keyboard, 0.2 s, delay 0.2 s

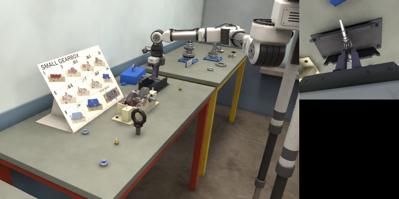R 56 502 1478, 0 100 0, 46 0 89, 12. Base. Camera 569, 2 40 92, 100 -5 0

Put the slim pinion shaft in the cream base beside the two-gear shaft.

> a10 r31 s33 x12
